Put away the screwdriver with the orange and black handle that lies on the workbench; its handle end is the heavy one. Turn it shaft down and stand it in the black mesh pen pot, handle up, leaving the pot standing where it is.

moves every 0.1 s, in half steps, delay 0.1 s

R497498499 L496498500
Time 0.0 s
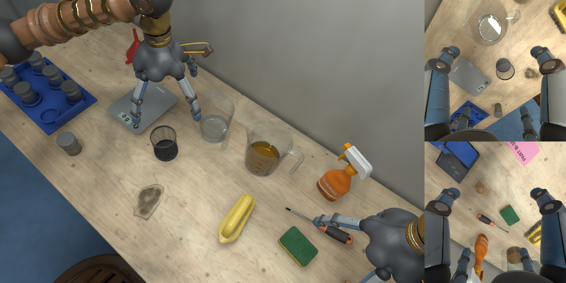C559 R590654272500600500423500564195t500390679i609500679m500609679r391500679e554624182 L476645372500600500577500436195t500610679i610500679m500390679r390500679e381616384

R499500503500502500500t500506500i494500500m500494500r506500500 L489498506e491490505
R503502510500506500500t500512500i489500500m500489500r511500500e507486510 L477498517e473472513
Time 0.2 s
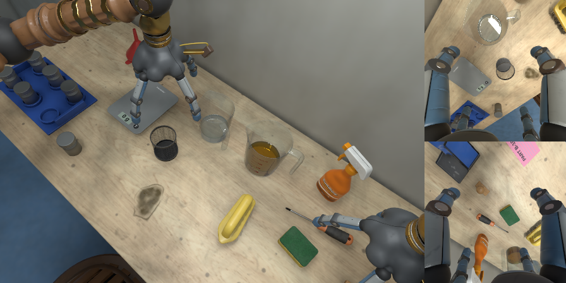C559 R590654272500600500423500564195t500391679i609500679m500609679r391500679e554624182 L475645372499600500577500436195t500610679i610500679m500390679r390500679e380616384

R505504518500510500500t500511500i489500500m500489500r511500500e512474509 L462498530e450456521
R510508522499514498500t500508500i489500500m500489500r511500500e513468511 L446498543e433446523
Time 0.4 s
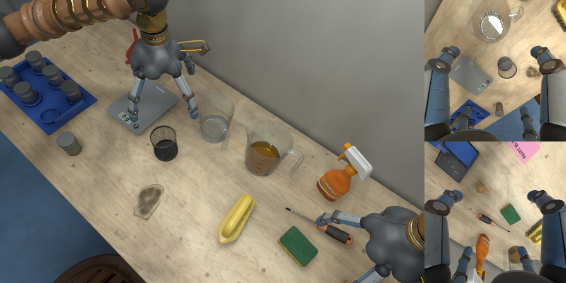C559 R591655273500600500424500565186t500397679i603500679m500603679r397500679e555623183 L474645374499600500577501436195t500610679i610500679m500390679r390500679e377613385

R513516527502518499500t500505500i489500500m500489500r511500500e513466516 L436498553e419432523
R514522531502520499500t500505500i489500500m500489500r511500500e512466518 L430498559e411418521
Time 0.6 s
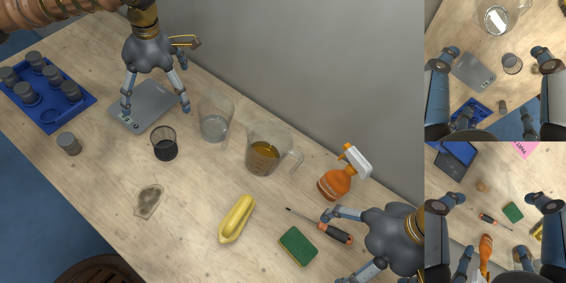C559 R592657276500600499429500571170t500405679i594500679m500594679r406500679e556620184 L467645380499600500577501436195t500610679i610500679m500390679r390500679e369607388

R516526530502520499500t500506500i489500500m500489500r511500500e512470523 L425498563e413420511
R516530530502520499500t500507500i489500500m500489500r511500500e512474526 L425498563e421454502
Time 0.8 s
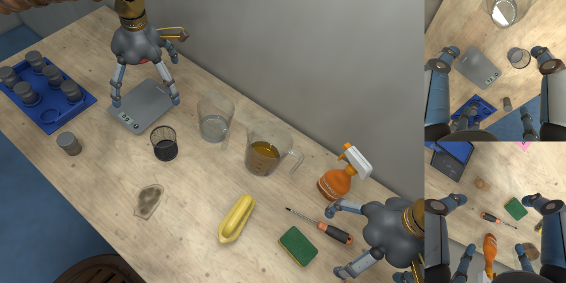C559 R594660280500600500435500576159t500408679i587500679m500587679r413500679e557616185 L459645387499600500577501436195t500610679i610500679m500390679r390500679e359598390

R515534528502520499500t500508500i489500500m500489500r511500500e509476525 L425498563e431488499
R514536526502520499500t500509500i489500500m500489500r511500500e506488528 L425498563e438502495
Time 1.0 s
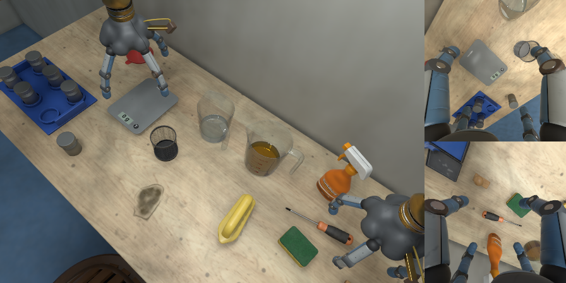C559 R596663282500600500440500580151t500411679i582500679m500582679r418500679e558613187 L453645392500600500577500436195t500610679i610500679m500390679r390500679e350592390

R513538525502522499500t500509500i489500500m500489500r511500500e501508531 L425498563e442502493
R512542523501522497500t500509500i488500500m500488500r512500500e499518532 L425500563e447502490
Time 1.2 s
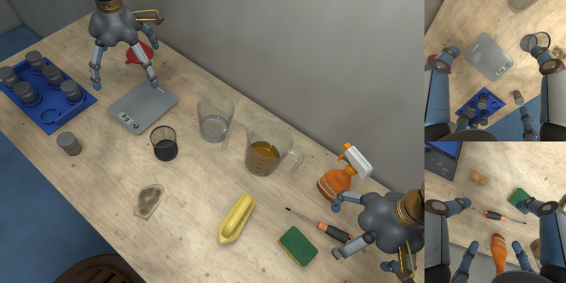C559 R598668286499600500448500585135t500419679i573500679m500573679r427500679e559611189 L443645401500600500577500436195t500610679i610500679m500390679r390500679e342592389

R511544519501520497500t500509500i495500500m500495500r505500500 L427498562e449500489
R509544516502518499500t500509500i495500500m500495500r505500500 L426498561e453498489
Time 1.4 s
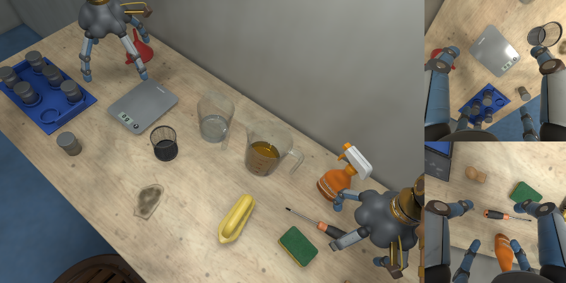C559 R600672288500600500454500589125t500423679i568500679m500568679r432500679e559613192 L437645406500600500577500436195t500610679i610500679m500390679r390500679e335592388

R508542514502518499500t500511500i497500500m500497500r503500500 L430498556
R504538511500518500500t500503499i492500499m500492499r508500499 L439498551
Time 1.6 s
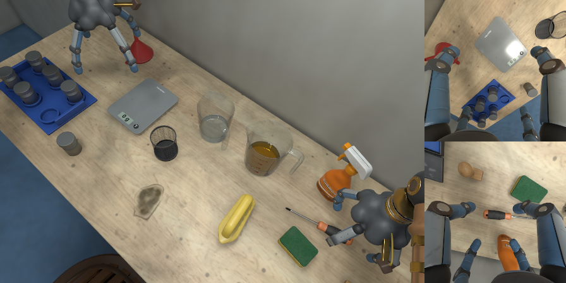C559 R601677290500600500460500592117t500429679i565500679m500565679r435500679e559615194 L429645414500600499577500436195t500610679i610500679m500390679r390500679e329592387

R504532507499514498500t500513497i477500495m500477495r523500495 L452498542
R502526504501510497500t500502500i499500500m500499500r501500500 L462500530
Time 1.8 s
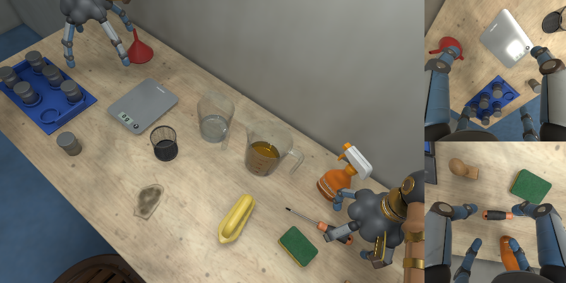C559 R602682292499600500468500595106t500434679i560500679m500560679r440500679e558618197 L421645421500600499577500436195t500610679i610500679m500390679r390500679e324592385

R500516500502506499500t500501501i507500501m500507501r493500501 L474498519e495494498
R499508498500504500500 L483498511e497492499
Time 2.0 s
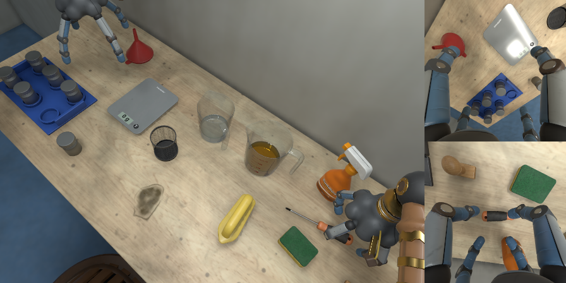C559 R602685293500600500471500596095t500439678i554500678m500554678r446500678e558620198 L417645424500600499577500436195t500610679i610500679m500390679r390500679e322593385

R499504498 L491498505
hold
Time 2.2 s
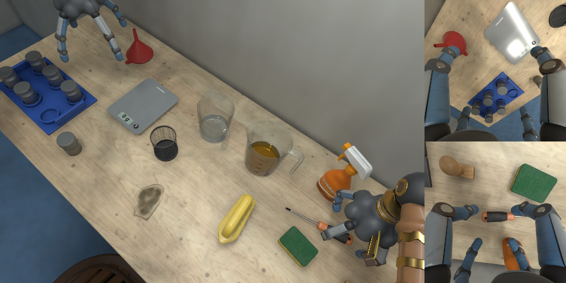C559 R602686293500600500472500596104t500438679i561500679m500561679r439500679e557620198 L415645425500600500577500436195t500610679i610500679m500390679r390500679e321591384

hold
hold
hold
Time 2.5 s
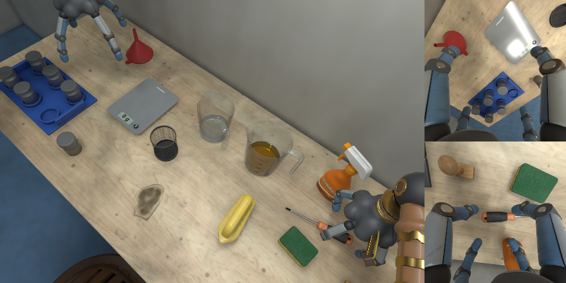C559 R602686293500600500472500596104t500438679i562500679m500562679r438500679e557620198 L416645425500600500577500436195t500610679i610500679m500390679r390500679e320591384

hold
L496498497
R498496496 L495496496
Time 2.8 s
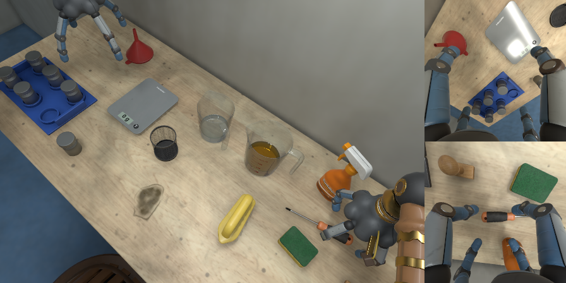C559 R602686293500600500472500596104t500438679i562500679m500562679r438500679e557620198 L415645425500600500577500436195t500610679i610500679m500390679r390500679e320591384

hold
hold
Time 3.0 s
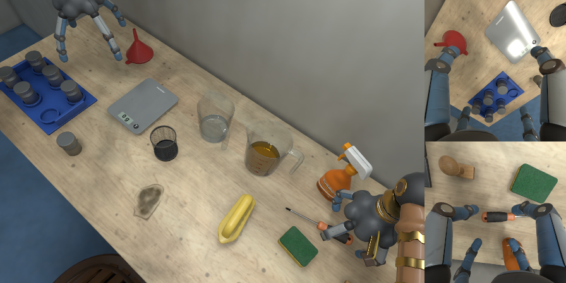C559 R602686292500600500472500596104t500438679i562500679m500562679r438500679e557620198 L415645425500600500577500436195t500610679i610500679m500390679r390500679e320591384

hold
R499512498t500504500i497500500m500497500r503500500
R499528498t500509500i491500500m500491500r509500500
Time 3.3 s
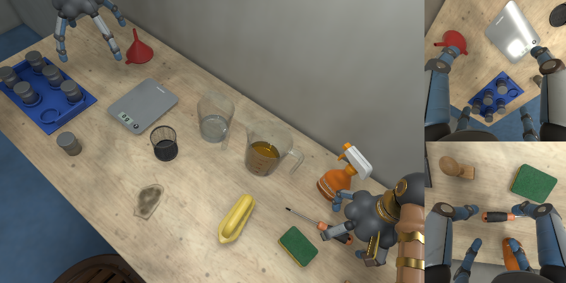C559 R602686292500600500472500596104t500438679i562500679m500562679r438500679e557620198 L415645425500600500577500436195t500610679i610500679m500390679r390500679e320591384

R497542499502502499500t500512500i488500500m500488500r512500500
R499548498t500503500i497500500m500497500r503500500
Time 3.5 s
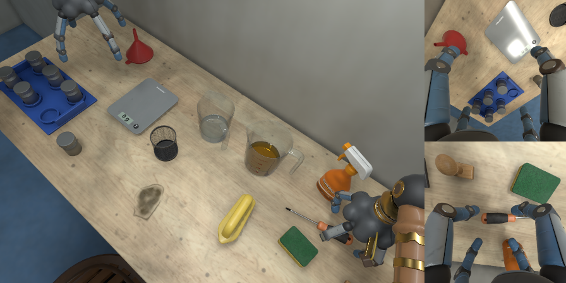C559 R602688292500600500472500596101t500440679i560500679m500560679r440500679e557622198 L415645425500600500577500436195t500610679i610500679m500390679r390500679e320591384

R499542498t500509497i488500497m500488497r512500497
R499532498t500503500i498500500m500498500r502500500e497508511
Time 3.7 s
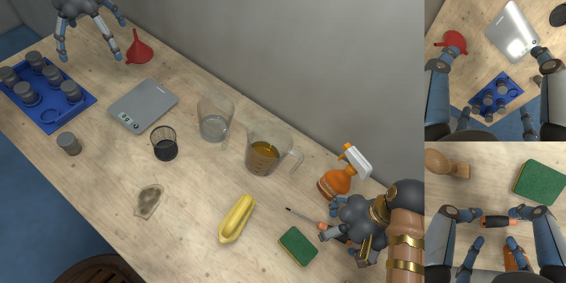C559 R602695292500600500473500596085t500448679i552500679m500552679r448500679e556625198 L415645425500600500577500436195t500610679i610500679m500390679r390500679e320591384

R499522498t500501500
R499514498t500510497i485500496m500485496r515500496
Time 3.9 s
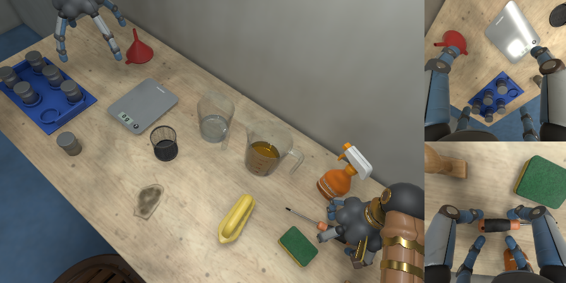C559 R602699293500600500473500596076t500452678i547500677m500547677r453500677e555626198 L415645425500600500577500436195t500610679i610500679m500390679r390500679e320591384

R497506499t500501501i499500501m500499501r501500501
Rt500506499i492500498m500492498r508500498
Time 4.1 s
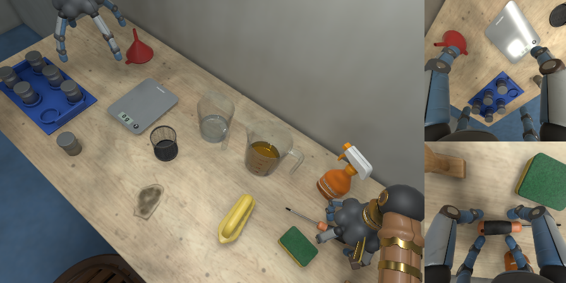C559 R602701292500600500473500596073t500454678i546500678m500546678r454500678e555627198 L415645425500600500577500436195t500610679i610500679m500390679r390500679e320591384

Rt500495502i507500502m500507502r493500502
hold
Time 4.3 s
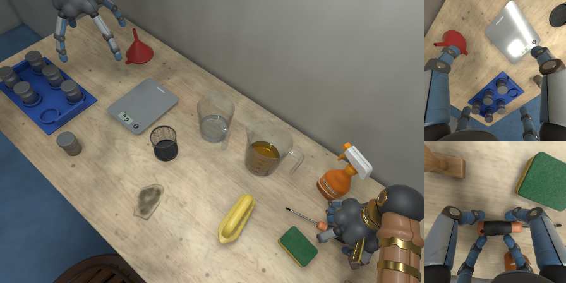C559 R602701293500600500473500596067t500456678i543500677m500543677r457500677e555627198 L415645425500600500577500436195t500610679i610500679m500390679r390500679e320591384

Rt500500501i501500502m500501502r499500502
Rt500509500i492500501m500492501r508500501
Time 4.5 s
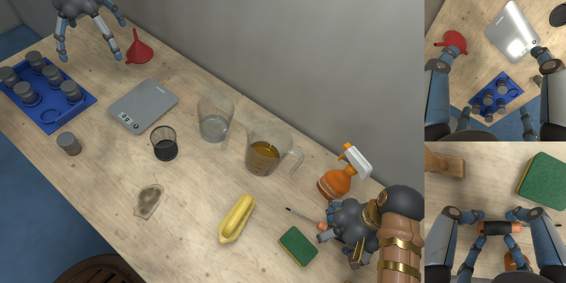C559 R602701293500600500473500596073t500453679i545500678m500545678r455500678e555627198 L415645425500600500577500436195t500610679i610500679m500390679r390500679e320591384

Rt500512500i489500500m500489500r511500500
Rt500512500i488500500m500487500r513500500
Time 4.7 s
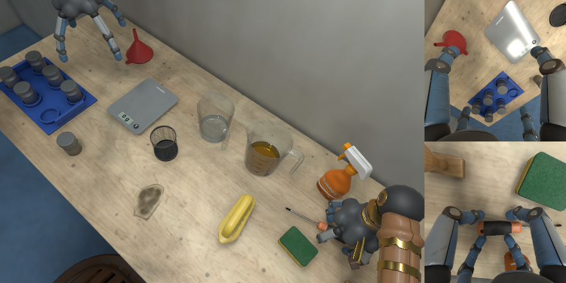C559 R602701293500600500473500596067t500457679i543500679m500543679r457500679e555627198 L415645425500600500577500436195t500610679i610500679m500390679r390500679e320591384

Rt500512500i488500500m500488500r512500500
Rt500512500i488500500m500488500r512500500
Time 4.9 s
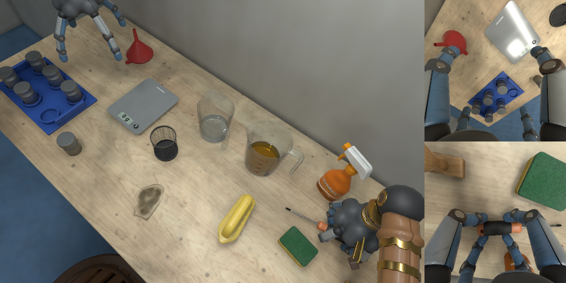C559 R602701293500600500473500596055t500464679i538500679m500538679r462500679e555627198 L415645425500600500577500436195t500610679i610500679m500390679r390500679e320591384

Rt500501500i498500499m500498499r507500500
Rt500508495i487500493m500486492r513500493
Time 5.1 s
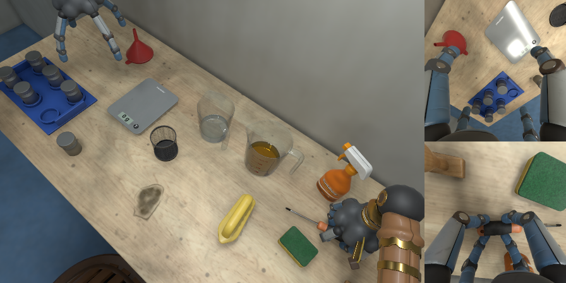C559 R602701293500600500473500596043t500470680i532500681m500532681r469500680e555627198 L415645425500600500577500436195t500610679i610500679m500390679r390500679e320591384

Rt500516490i475500486m500474485r525499485
Rt500522488i467501481m500467481r532499480
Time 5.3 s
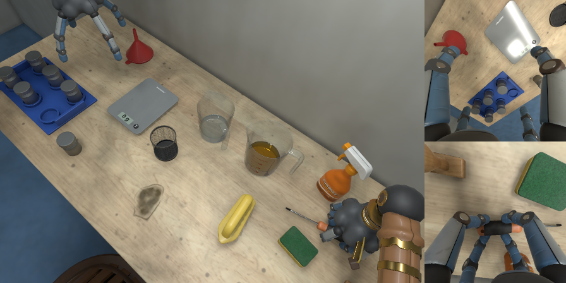C559 R602701293500600500473500596042t500470679i532500680m500532680r470500681e555627198 L415645425500600500577500436195t500610679i610500679m500390679r390500679e320591384

Rm501468482r531499481
Rt500520489
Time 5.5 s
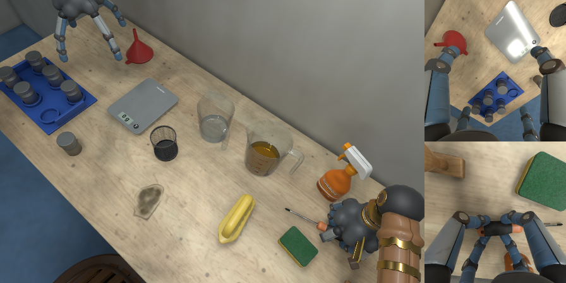C559 R602701293500600500473500596039t500471678i531499679m499530679r471501679e555627198 L415645425500600500577500436195t500610679i610500679m500390679r390500679e320591384

hold
hold
R496480497
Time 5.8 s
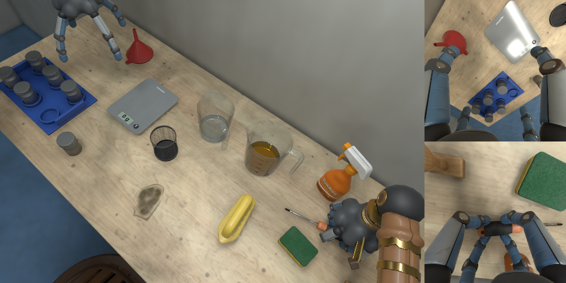C559 R602701293500600500473500596039t500472678i531499678m499530678r471501679e555627198 L415645425500600500577500436195t500610679i610500679m500390679r390500679e320591384

R492458498
R483438498499500498500
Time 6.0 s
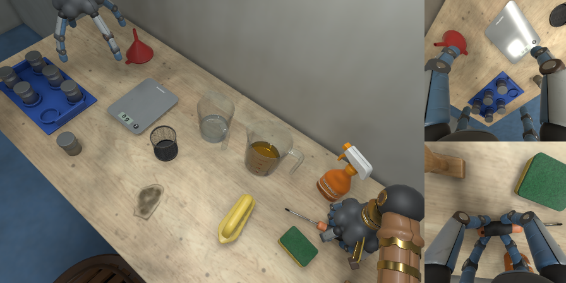C559 R602701293500600500473500596039t500472678i531499678m499530678r471501679e555626198 L415645425500600500577500436195t500610679i610500679m500390679r390500679e320591384

R471424502498500496500
R456414508496500493500e514462501
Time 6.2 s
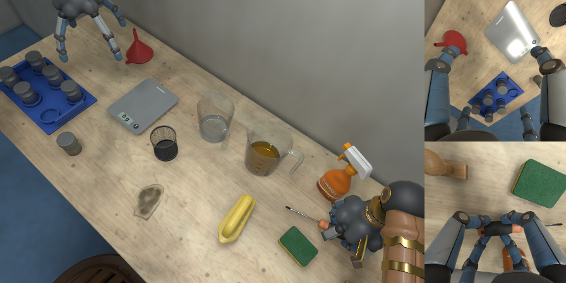C559 R601695292501600500473500596039t500472678i531499678m499530678r471501679e556624197 L415645425500600500577500436195t500610679i610500679m500390679r390500679e320591384

R444412514494498489500i469503483r530497482e516456509
R435416522492498486500
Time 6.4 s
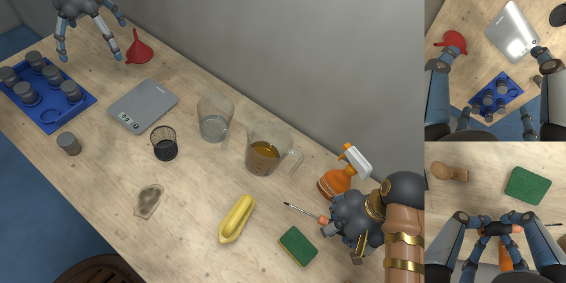C559 R596684293504600499473502596039t500472678i531499678m499530678r471501679e557621196 L415645425500600500577500436195t500610679i610500679m500390679r390500679e320591384

R428422530490498482500e517444536
R423430535489498479500e525402546
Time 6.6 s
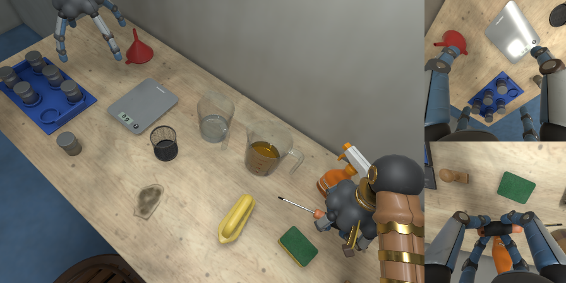C559 R589674296510599497473506596039t500472678i531500678m499530678r471501679e558616196 L415645425500600500577500436195t500610679i610500679m500390679r390500679e320591384

R420436537489496479500e523386558
R417442540489496479500m503469483e513388575
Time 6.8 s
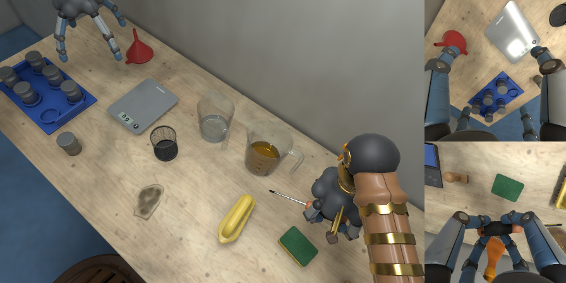C559 R581667299519598493473512595039t500472678i531500678m499530678r471501679e561606200 L415645425500600500577500436195t500610679i610500679m500390679r390500679e320591384

R416446541488498477500e503404589
R415450544488498477500e492398607 Le508502502
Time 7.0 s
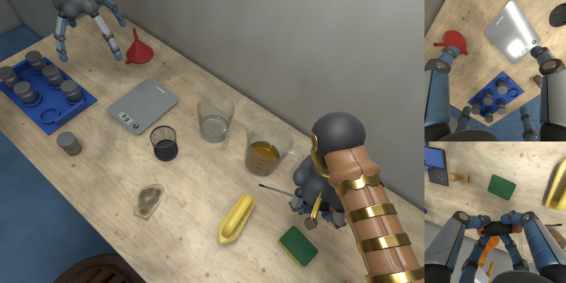C559 R573661304528595489473519594039t500472678i531500679m499530678r471501679e563594207 L415645425500600500577500436195t500610679i610500679m500390679r390500679e320591384

R414454547488498477500e478378619
R415458549487498475500e460370631
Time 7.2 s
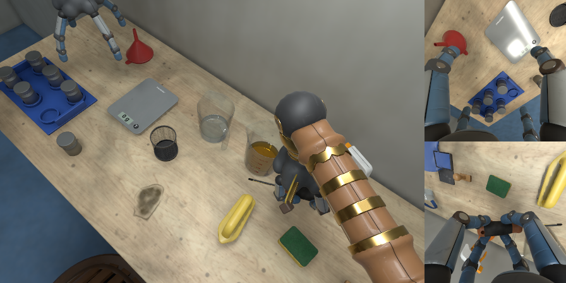C559 R564655309537592485474526593039t500472678i531500679m499530679r471501679e562583218 L415645425500600500577500436195t500610679i610500679m500390679r390500679e320591384

R413460550488498477500e442382636
R410464549488496477500e436420630
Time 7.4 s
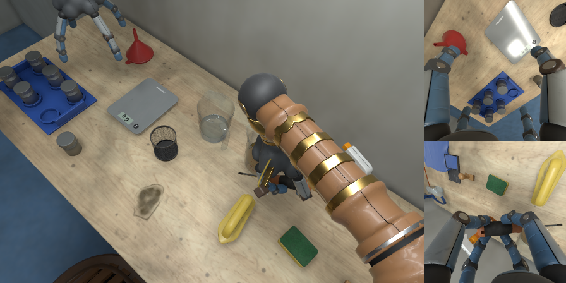C559 R555651314546586481477533591039t500472678i531500679m499530679r471501679e558568232 L415645425500600500577500436195t500610679i610500679m500390679r390500679e320592384

R412468548488496477500e427442629
R413472550489498479500e420462625
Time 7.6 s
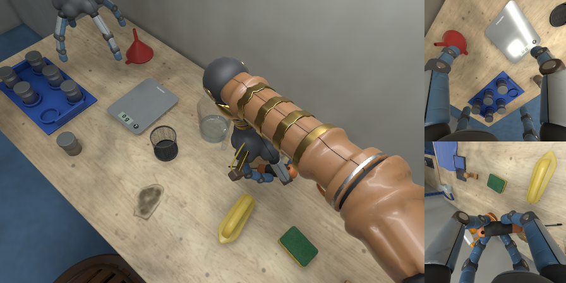C559 R545646320555581477479539589039t500472678i531500679m499530679r471501679e551558246 L415645425500600500577500436195t500610679i610500679m500390679r390500679e320592384

R411474550490498478500e423490615 L503498496
R410478549490498478500i469504482m503469482r531496481e420510612
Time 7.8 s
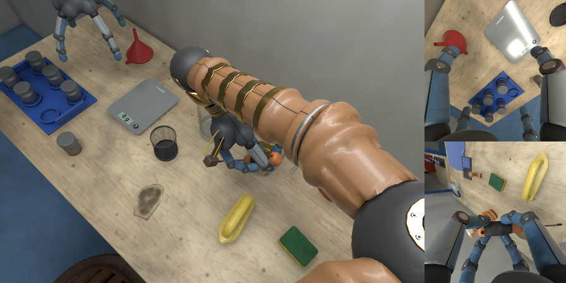C559 R538644324560576475481544588039t500472678i531500679m499530679r471501679e542552259 L415645425500600500577500436195t500610679i610500679m500390679r390500679e320592384

R410480549489498479500e416516605
R409484550489498481500e410520599
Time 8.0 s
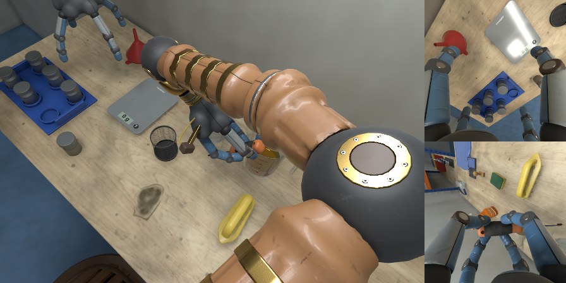C559 R526640331568568472485550585039t500472678i531500678m499530678r471501679e534553271 L415645425500600500577500436195t500610679i610500679m500390679r390500679e320592384

R409488550492498481500e396504593
R407490551493498483500e381490587
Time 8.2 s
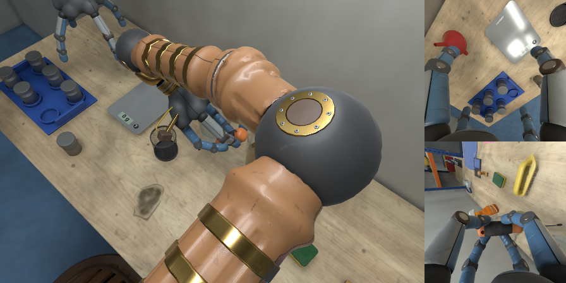C559 R516639337573561470489555583039t500472678i531500678m499530678r471501679e524554282 L415645425500600500577500436195t500610679i610500679m500390679r390500679e320592384

R408490548494498485500e377488576
R416494541497498490500e389494560
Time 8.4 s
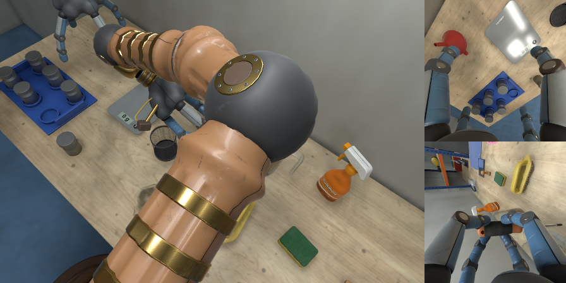C559 R509638342577556469491557582039t500472678i531500678m499530678r471501679e511553292 L415645425500600500577500436195t500610679i610500679m500390679r390500679e320592384

R429498536497498495500e405502547
R446502527498498496500e428510535
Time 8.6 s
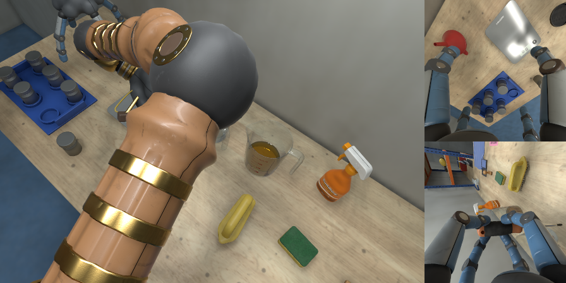C559 R498637347580551468494559580039t500472678i531500678m499530678r471501679e498552298 L415645425500600500577500436195t500610679i610500679m500390679r390500679e320592384

R459502518e447512524
R473502510e466512516
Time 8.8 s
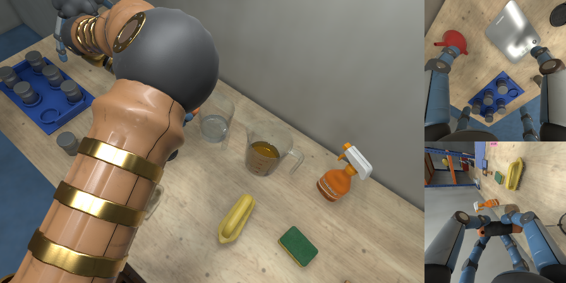C559 R490637352581549467495561579039t500472678i531500678m499530678r471501679e490552302 L415645425500600500577500436195t500610679i610500679m500390679r390500679e321591384

R484500504e478506510
R493498499i469505482m504469482
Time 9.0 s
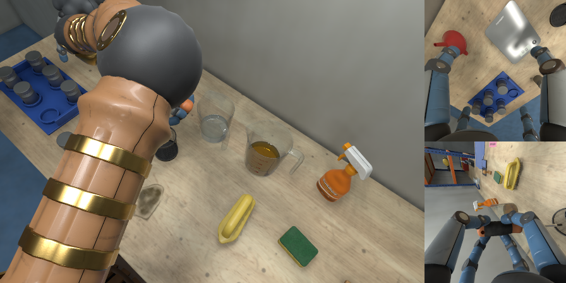C559 R487637353581549468495561579039t500472678i531500678m499530678r471501679e486553304 L415645425500600500577500436195t500610679i610500679m500390679r390500679e321592384

hold
hold
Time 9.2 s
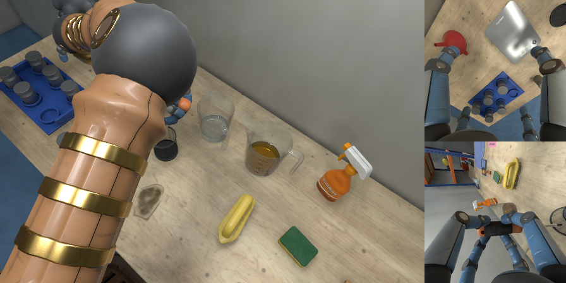C559 R485637354581549468495561579039t500472678i531500678m499530678r471501679e485552304 L415645425500600500577500436195t500610679i610500679m500390679r390500679e321592384

hold
hold
hold
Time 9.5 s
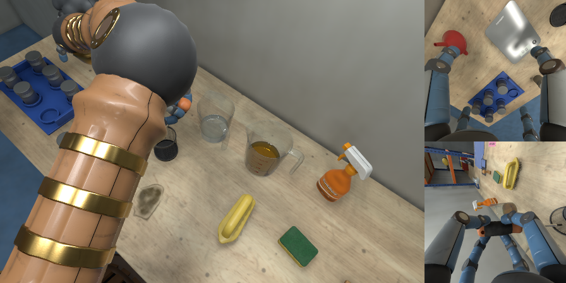C559 R486637354581549468495560580039t500472678i531500678m499530678r471501679e485552304 L415645425500600500577500436195t500610679i610500679m500390679r390500679e321592384

R502498495
hold
hold
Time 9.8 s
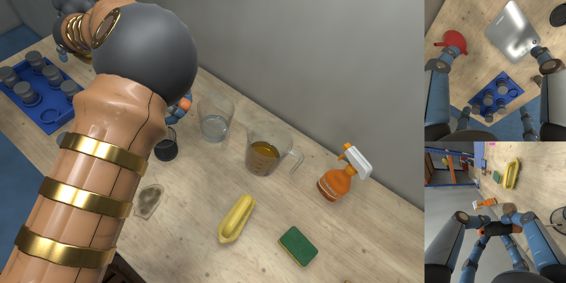C559 R486637354581549468495560580039t500472678i531500678m499530678r471501679e485552304 L415645425500600500577500436195t500610679i610500679m500390679r390500679e321592384

hold
R496516497t500519490m505469482r531495481
R493536499
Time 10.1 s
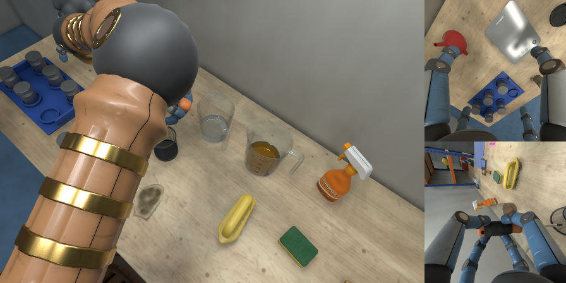C559 R486637354581549468495560580039t500472678i531500678m499530678r471501679e486552304 L415645425500600500577500436195t500610679i610500679m500390679r390500679e321592384

R491556500501500502500
R490566503502500504500e484550518
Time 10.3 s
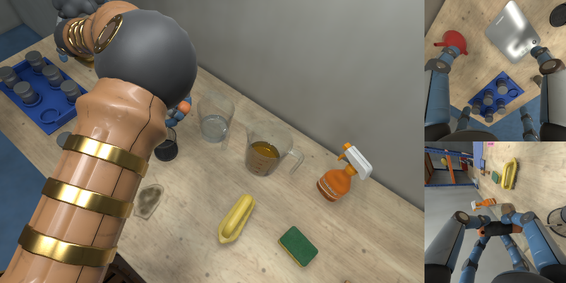C559 R485641354581549468495561579039t500472678i531500678m500530678r471501679e485555305 L415645425500600500577500436195t500610679i610500679m500390679r390500679e321592384

R489572501e480552518
R488570502502498504500e484556516
